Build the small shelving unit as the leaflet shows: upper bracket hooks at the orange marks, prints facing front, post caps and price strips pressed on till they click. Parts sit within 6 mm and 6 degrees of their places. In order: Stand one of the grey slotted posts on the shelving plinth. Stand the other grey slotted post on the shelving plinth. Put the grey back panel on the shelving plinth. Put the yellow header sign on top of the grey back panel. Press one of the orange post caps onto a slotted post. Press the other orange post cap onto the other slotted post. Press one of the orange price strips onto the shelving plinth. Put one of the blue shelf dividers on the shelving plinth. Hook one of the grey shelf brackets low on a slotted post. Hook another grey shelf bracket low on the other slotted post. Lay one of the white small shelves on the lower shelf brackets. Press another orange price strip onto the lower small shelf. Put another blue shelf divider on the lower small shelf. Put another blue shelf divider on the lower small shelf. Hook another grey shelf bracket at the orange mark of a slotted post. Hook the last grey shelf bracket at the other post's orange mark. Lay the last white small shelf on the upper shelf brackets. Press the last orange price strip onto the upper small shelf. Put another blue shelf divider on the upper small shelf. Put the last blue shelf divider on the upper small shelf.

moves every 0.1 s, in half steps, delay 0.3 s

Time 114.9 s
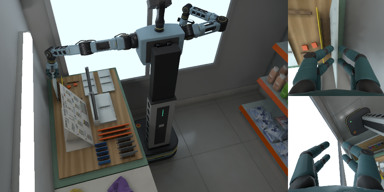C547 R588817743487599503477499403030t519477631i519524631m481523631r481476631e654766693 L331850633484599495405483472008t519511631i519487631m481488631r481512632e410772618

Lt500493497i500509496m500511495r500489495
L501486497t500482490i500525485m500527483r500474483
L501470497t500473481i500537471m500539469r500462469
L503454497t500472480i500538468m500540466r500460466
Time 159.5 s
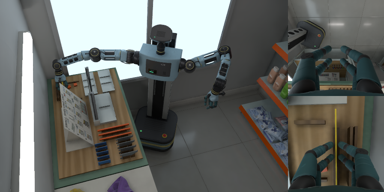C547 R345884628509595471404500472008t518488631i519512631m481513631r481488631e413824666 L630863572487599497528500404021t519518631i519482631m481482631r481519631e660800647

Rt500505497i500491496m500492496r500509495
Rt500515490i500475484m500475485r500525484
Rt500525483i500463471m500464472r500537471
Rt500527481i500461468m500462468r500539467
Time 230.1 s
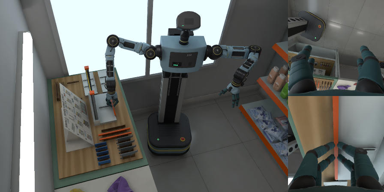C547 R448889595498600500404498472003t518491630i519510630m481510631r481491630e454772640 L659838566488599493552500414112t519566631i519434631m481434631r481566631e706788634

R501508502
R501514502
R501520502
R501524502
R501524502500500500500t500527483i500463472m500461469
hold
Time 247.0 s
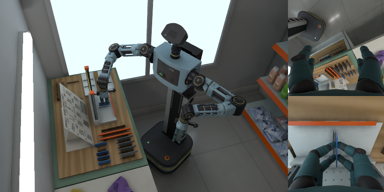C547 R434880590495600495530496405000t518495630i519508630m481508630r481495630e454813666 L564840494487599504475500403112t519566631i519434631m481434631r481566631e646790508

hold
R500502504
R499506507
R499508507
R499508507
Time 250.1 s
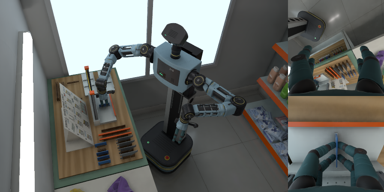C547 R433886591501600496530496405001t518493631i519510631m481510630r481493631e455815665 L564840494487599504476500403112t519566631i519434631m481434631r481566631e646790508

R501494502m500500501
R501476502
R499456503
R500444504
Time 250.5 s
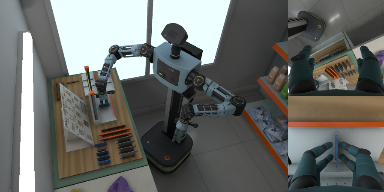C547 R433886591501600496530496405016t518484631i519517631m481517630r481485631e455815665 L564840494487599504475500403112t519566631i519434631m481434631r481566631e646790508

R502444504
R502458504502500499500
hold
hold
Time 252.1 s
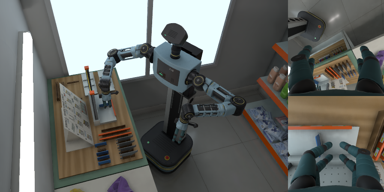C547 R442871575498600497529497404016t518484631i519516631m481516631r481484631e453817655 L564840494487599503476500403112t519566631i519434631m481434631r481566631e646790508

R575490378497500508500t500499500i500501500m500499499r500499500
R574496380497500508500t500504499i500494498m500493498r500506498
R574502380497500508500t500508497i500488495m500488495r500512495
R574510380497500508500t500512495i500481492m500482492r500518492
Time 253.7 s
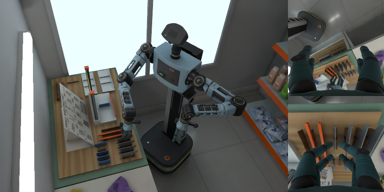C547 R479873513485599495528500404014t518485631i519515631m481515631r481485631e476820592 L564840494487599504475500403112t519566631i519434631m481434631r481566631e646789508

hold
R497514503
R494528502
R493542503
R493546503500500500500
R493544503
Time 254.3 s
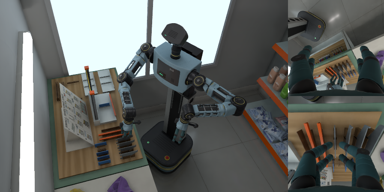C547 R479874513485599495528499404014t518485631i519515631m481515631r481485631e476820592 L564840494487599504476500403112t519566631i519434631m481434631r481566631e646789509

R494538502
R497526503
hold
hold
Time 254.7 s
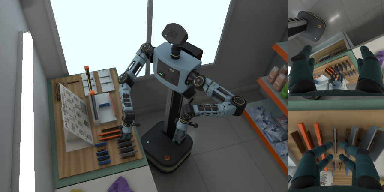C547 R477881513485599495528500404014t518485631i519515631m481515631r481485631e477822592 L564840494487599504475500403112t519566631i519434631m481434631r481566631e646789509

Rt500504500i500496500m500495500r500505500
hold
R501498502t500504500m500495500r500505500
Rt500504500i500496500m500495500r500505500
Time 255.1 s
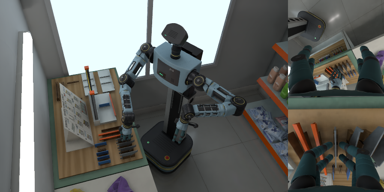C547 R477884513485599495528500404014t518485631i519515631m481515631r481485631e478824592 L564840494487599504475500403112t519566631i519434631m481434631r481566631e646789509

Rt500504500i500496500m500495500r500505500
Rt500504500i500496500m500495500r500505500
Rt500504500i500496500m500499500r500501500
Rt500499500i500498500
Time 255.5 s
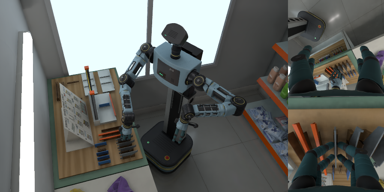C547 R477884513485599495528500404005t518489631i519511631m481510631r481490631e478824592 L564840494487599504476500403112t519566631i519434631m481434631r481566631e646789509

Rt500507497i500489495m500487494r500513494
Rt500514492i500479487m500475486r500524486
Rt500520488i500471481m500468479r500531479
Ri500473482m500470480
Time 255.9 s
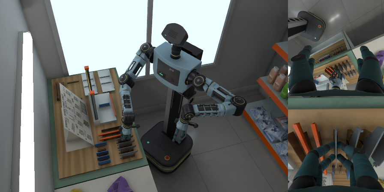C547 R477884513485599495528500404001t518491631i519508631m481509632r481491632e478823592 L564840494487599504475500403112t519566631i519434631m481434631r481566631e646789509

R500496504t500518490
R499482503r500530480
R499466503
R501452502
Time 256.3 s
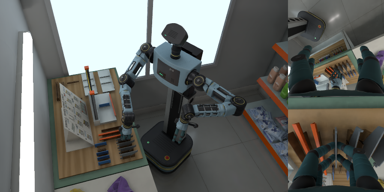C547 R477884513485599495528500404000t518493630i519506630m481506631r481493631e478823592 L564840494487599504475500403112t519566631i519434631m481434631r481566631e646789509

R502444504
R502446504
R499452503e489476494
R499468503
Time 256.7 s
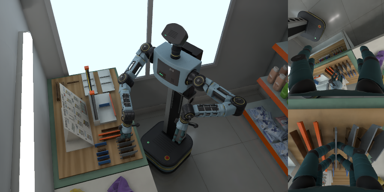C547 R477879513485599495528499404000t518493630i519506630m481506631r481493631e477822592 L564840494487599504476500403112t519566631i519434631m481434631r481566631e646789509

hold
hold
hold
hold
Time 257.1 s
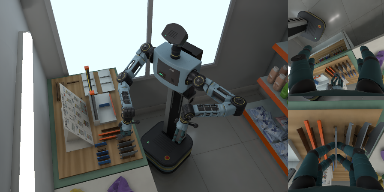C547 R477872513485599495528499404000t518493630i519506630m481506631r481493631e475819592 L564840494487599504476500403112t519566631i519434631m481434631r481566631e646790509

B497502500
B489506500
B477513500
R509494505501500502500 B466519500
R511492506 B457524500
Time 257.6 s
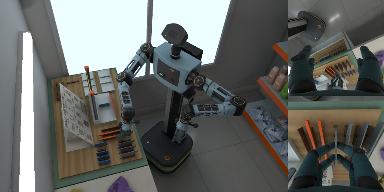C547 R477872513485599495528500404000t518493630i519506630m481506631r481493631e476819592 L564840494487599504476500403112t519566631i519434631m481434631r481566631e647790509

B451528501
B448530501
B449530500
B452528500
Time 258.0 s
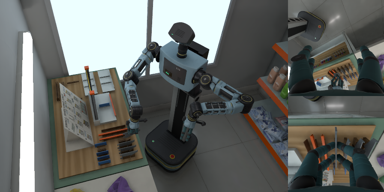C547 R493872518485599496528500404000t518493630i519506630m481506631r481493631e491819597 L580840499487599503476500403112t519566631i519434631m481434631r481566631e663789514

B457524501
B465519501
B476514500
B488507500
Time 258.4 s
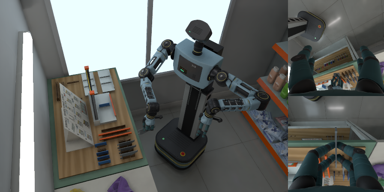C547 R518872525485599496529500404000t518493630i519506630m481506631r481493631e516819603 L605840506486599504476500403112t519566631i519434631m481434631r481566631e687790520

B496502494
B497502480
B493504462
B490505449
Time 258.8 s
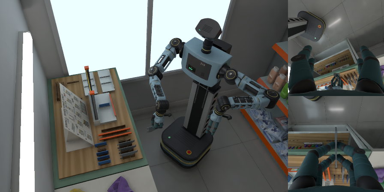C547 R531871529484599495529500404000t518493630i519506630m481506631r481493631e528819607 L619839510486599503476500403112t519566631i519434631m481434631r481566631e699790524

B489505443
B489505443
B490505451
B493504466
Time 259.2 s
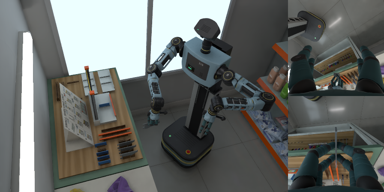C547 R523872539485599498519500402000t518493630i519506630m481506631r481493631e529819618 L607840512487599505466500406112t519566631i519434631m481434631r481566631e691789518

B498501485
B505499497
B514496501
Rt500517491i500473482m500470479 B524493501
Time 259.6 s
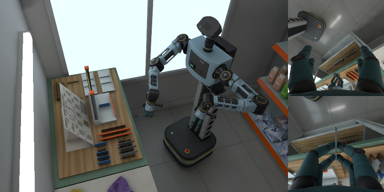C547 R516872556484599499504500400000t518493630i519506630m481506631r481493631e533819633 L596840517488599507453500412112t519566631i519434631m481434631r481566631e679790511

B534491500
B541489500
B547488500
B550487500
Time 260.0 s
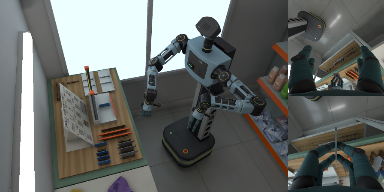C547 R511871555484599500504500400000t518493630i519506630m481506631r481493631e528819632 L591840516488599507452500412112t519566631i519434631m481434631r481566631e672790509

B551486500
B550486500
B546488500
B541489500
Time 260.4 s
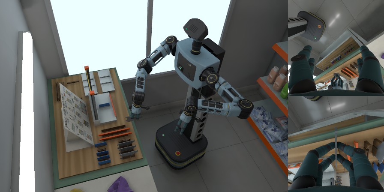C547 R487872548484599500504500400000t518493630i519506630m481506631r481493631e502819624 L567840508488599507452500412112t519566631i519434631m481434631r481566631e647790501

B533491500
B524494500
B514496500
hold
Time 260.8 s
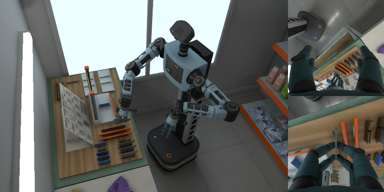C547 R469872543484599500504500400000t518493630i519506630m481506631r481493631e487819620 L549840503488599507452500412112t519566631i519434631m481434631r481566631e633789497

hold
hold
hold
hold
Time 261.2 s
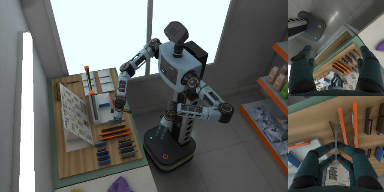C547 R462872541484599500504500400000t518493630i519506630m481506631r481493631e480819618 L542840501488599507452500412112t519566631i519434631m481434631r481566631e626789495

hold
hold
hold
hold
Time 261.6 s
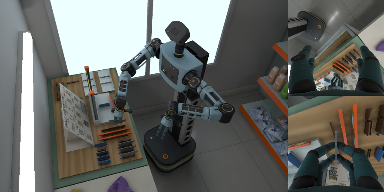C547 R463872541484599500504500400000t518493630i519506630m481506631r481493631e481819618 L543840501488599507452500412112t519566631i519434631m481434631r481566631e626790495

hold
hold
R492492523500498500500
R483482548500496500500
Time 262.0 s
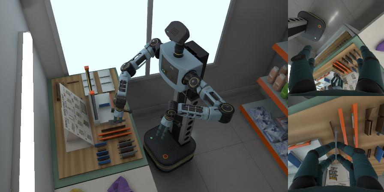C547 R463872541484599500504500400000t518493630i519506630m481506631r481493631e481819618 L543840501488599507452500412112t519566631i519434631m481434631r481566631e626790495

R472472579498494501500
R464466600498492501500
R457460615498490501500
R455458621500490500500
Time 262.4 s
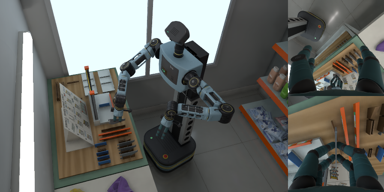C547 R462871544484599500504500400000t518493630i519506630m481506631r481493631e479819621 L543840501488599507452500412112t519566631i519434631m481434631r481566631e626790495

R455460625500488500500
R454466628500488500500
R451472631500488500500
R451478631502490499500
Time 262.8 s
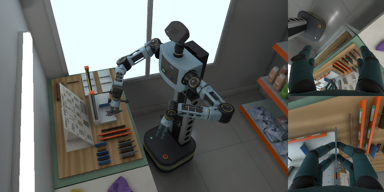C547 R455865560484599497509499400000t518493630i519506630m481506631r481493631e471820638 L542840501488599507452500412112t519566631i519434631m481434631r481566631e626790495

R451486631502490499500e501476621
R451492631499488498500
R452500633499488498500
R452506633500488500500
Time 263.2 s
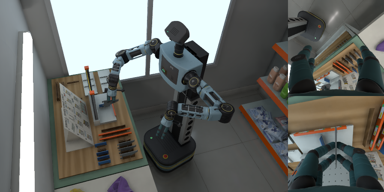C547 R447860581483598495516498401000t518493630i519506630m481506631r481493631e468819658 L543840501488599507452500412112t519566631i519434631m481434631r481566631e626789495

R451512631500490500500
R451514627500490500500
R452514609500490500500
R451516585
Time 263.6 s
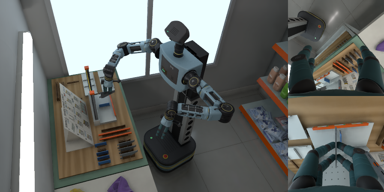C547 R439860602484599493523497403000t518493630i519506630m481506631r481493631e470814678 L542840501488599507452500412112t519566631i519434631m481434631r481566631e626789495

R450516551
R453516522501498502500
R467512505
hold
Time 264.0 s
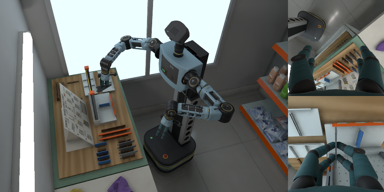C547 R431863620485599492528497404000t518493630i519506630m481506631r481493631e475810691 L542840502488599507452500412112t519566631i519434631m481434631r481566631e626789495

hold
hold
hold
hold
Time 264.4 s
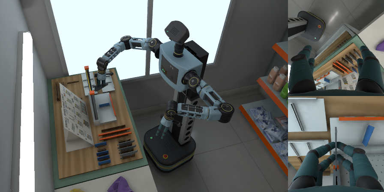C547 R424865622485599492529497404000t518493630i519506630m481506631r481493631e475811691 L542840501488599507452500412112t519566631i519434631m481434631r481566631e626789495

hold
R500500500
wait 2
R502498499
hold
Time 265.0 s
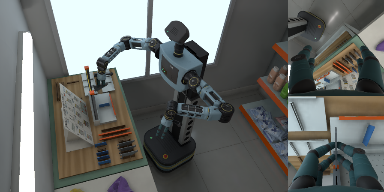C547 R424865622484598492529497404000t518493630i519506630m481506631r481493631e475811690 L542840501488599507452500412112t519566631i519434631m481434631r481566631e626789495

hold
hold
R498498501
R496498500503500501500
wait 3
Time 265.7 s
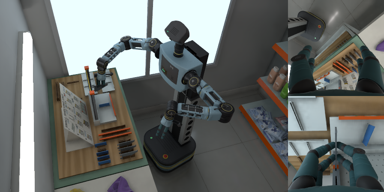C547 R424865622484598492529497404000t518493630i519506630m481506631r481493631e475811690 L542840501488599507452500412112t519566631i519434631m481434631r481566631e626789495

R501500502
hold
hold
Rt500516492i500472481
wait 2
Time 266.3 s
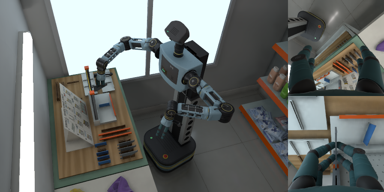C547 R423865622484598493529498404000t518493630i519506630m481506631r481493631e474811689 L542840501488599507452500412112t519566631i519434631m481434631r481566631e626789495

hold
hold
R496498500
R493498499
R493498499
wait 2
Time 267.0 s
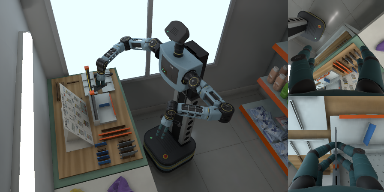C547 R423865622484598493529498404000t518493630i519506630m481506631r481493631e474811689 L542840501488599507452500412112t519566631i519434631m481434631r481566631e626789495

hold
R496498500
R488500498
R488506498
R491512499
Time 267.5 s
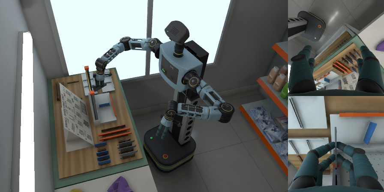C547 R422865621484598493529498404000t518493630i519506630m481506631r481493631e474811688 L542840501488599507452500412112t519566631i519434631m481434631r481566631e626789495

R497516499
R500518500
hold
hold
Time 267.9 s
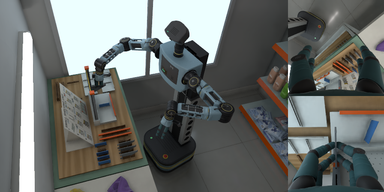C547 R420866621484599493529498404000t518493630i519506630m481506631r481493631e473812687 L542840501488599507452500412112t519566631i519434631m481434631r481566631e626789495

R501502502
hold
hold
Rt500509496i500485492m500483491r500516492
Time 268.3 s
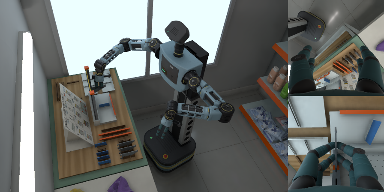C547 R420868621484598493529498404000t518493630i519506630m481506631r481493631e473813687 L543840501488599507452500412112t519566631i519434631m481434631r481566631e626789495

Rt500501500i500501500m500499500r500499500
Rt500498500i500502500m500502500r500498500
Rt500496500i500504500m500504500r500496500
Rt500493500i500506500m500508500r500493500
Rt500492500i500507500m500509499r500493499
Rt500496501i500505501m500506500r500495500
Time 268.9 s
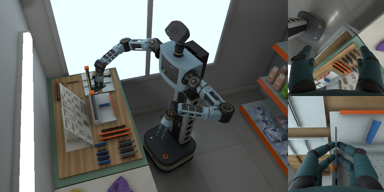C547 R420868621484598493529498404001t518491631i519509630m481508631r481491631e474813687 L543840501488599507452500412112t519566631i519434631m481434631r481566631e626789495

Rm500502500r500498500
R505486502
R508466503
R510448502
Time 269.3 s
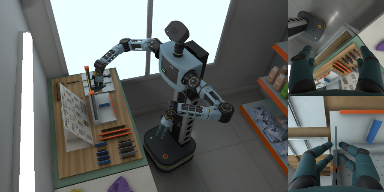C547 R419869621484598493529498404014t518484631i519515631m481516631r481485631e474813687 L542840501488599507452500412112t519566631i519434631m481434631r481566631e626789495

R510442504
R509450505
R506468504
hold
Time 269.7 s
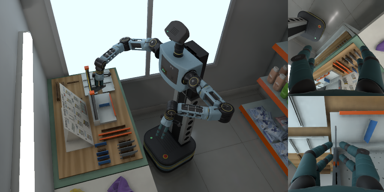C547 R420863621484598493529498404014t518485631i519515631m481516631r481484631e474811687 L542840501488599507452500412112t519566631i519434631m481434631r481566631e626789495

hold
hold
hold
R510496504500492500500 L482510503500492500500t500488500i500512500m500512500r500488500
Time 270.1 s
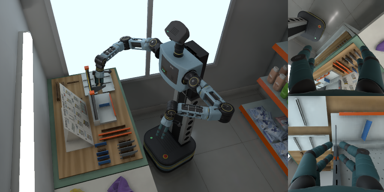C547 R421858622484598493529498404014t518485631i519515631m481516631r481484631e473810688 L542840501488599507452500412112t519566631i519434631m481434631r481566631e626789495

R520490507500482500500 L456524503500482500500
R531486511502472499500 L424542506501472502500t500490499i500511499
R538482514502464499500 L399556507499462503500t500490499i500510499m500510499r500490499
R546478516502458499500 L384564507499456503500t500489500i500511500m500510500r500490500
R548476517502454499500 L378566510499454503500t500488500i500513500m500511500r500489500
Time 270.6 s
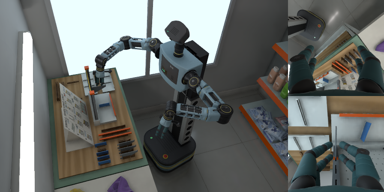C547 R422858622484598493533498405014t518485631i519515631m481516631r481484631e474809689 L540841502488599506455500410099t519557632i519441632m481442632r481558632e623792493

R549476519501452497500 L376568510499452503500t500488500i500513500m500511500r500489500
R551476518501452497500 L375568511499452503500t500489500i500512500m500511500r500489500
R551476518501454497500 L374570509497452503500t500488500i500512500m500511500r500489500
R550476516501454497500 L374568509497452503500t500488500i500512500m500511500r500489500
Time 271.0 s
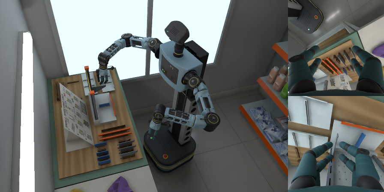C547 R429854624486599491552500415014t518485631i519515631m481516631r481484631e477806695 L522851502487599504476501403075t519545631i519454631m481453631r481547631e605807489

R550474516501452497500 L378568508497454503500t500488500i500512500m500512500r500488500
R550474516501452497500 L385564509497456503500t500488500i500512500m500512500r500488500
R550474516502452499500 L404552508497464503500t500488500i500512500m500513500r500487500
R552474515502452499500 L427540507497472503500t500494500i500510500m500513500r500488500
